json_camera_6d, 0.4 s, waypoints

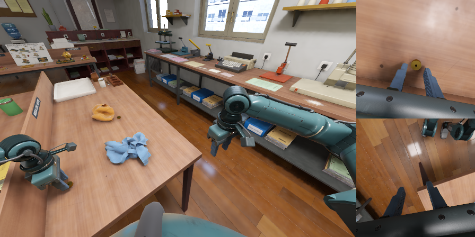R 154 115 453, 0 79 62, -87 30 -38, 46. L -436 244 465, -1 78 62, 61 50 -62, 36. Base. Head -10 38. Camera 506, 0 -79 -62
{"right": {"position": [0.154, 0.115, 0.453], "rotation": [0.490, 0.534, -0.689, -0.872, 0.305, -0.384], "gripper": 0.046}, "left": {"position": [-0.436, 0.244, 0.465], "rotation": [0.791, -0.373, 0.485, 0.612, 0.496, -0.616], "gripper": 0.036}, "base": [0.000, 0.000, 0.000], "head": [-0.172, 0.665]}

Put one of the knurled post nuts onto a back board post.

{"right": {"position": [0.154, 0.115, 0.452], "rotation": [0.490, 0.534, -0.689, -0.872, 0.305, -0.384], "gripper": 0.046}, "left": {"position": [-0.432, 0.257, 0.478], "rotation": [0.789, -0.368, 0.492, 0.614, 0.490, -0.619], "gripper": 0.036}, "base": [0.001, 0.000, 0.001], "head": [-0.158, 0.663]}
